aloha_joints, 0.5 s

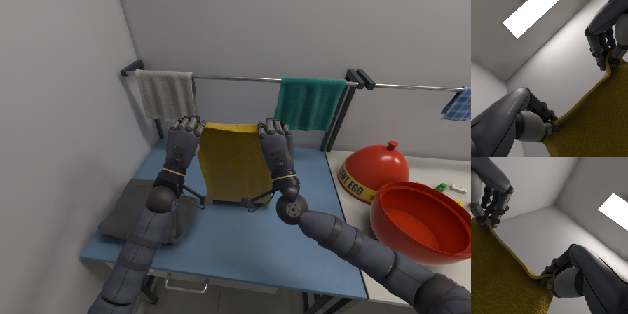R joints 32 32 -55 112 -82 -46 88, 595 -78 1191, 100 5 0, -1 28 96, 0, tips 17 42 125, 22 54 127, 2 50 126, -13 47 122, -28 49 109. L joints 13 10 -17 109 10 8 -14, 608 96 1190, 98 -19 0, 5 27 -96, 0, tips 16 -38 126, 22 -52 126, 4 -50 125, -12 -47 122, -28 -49 110. Torso joints 780. Base. Head 0 42. Camera 134 0 1498, 74 0 -67, 0 -100 0
[0.224, 0.177, -0.300, 1.904, 0.173, 0.132, -0.248, 0.00, 0.016, -0.038, 0.126, 0.022, -0.052, 0.126, 0.004, -0.050, 0.125, -0.012, -0.047, 0.122, -0.028, -0.049, 0.110, 0.564, 0.559, -0.955, 1.952, -1.436, -0.808, 1.544, 0.00, 0.017, 0.042, 0.125, 0.022, 0.054, 0.127, 0.002, 0.050, 0.126, -0.013, 0.047, 0.122, -0.028, 0.049, 0.109, 0.780, 0.000, 0.000, 0.000, 0.000, 0.734]

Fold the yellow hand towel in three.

[0.223, 0.176, -0.299, 1.905, 0.173, 0.131, -0.249, 0.00, 0.020, -0.077, 0.105, 0.019, -0.030, 0.116, 0.005, -0.041, 0.120, -0.012, -0.048, 0.122, -0.028, -0.049, 0.110, 0.564, 0.559, -0.955, 1.953, -1.435, -0.808, 1.543, 0.00, 0.020, 0.078, 0.106, 0.019, 0.030, 0.115, 0.005, 0.040, 0.120, -0.013, 0.047, 0.122, -0.028, 0.049, 0.109, 0.780, 0.000, 0.000, 0.001, -0.001, 0.734]
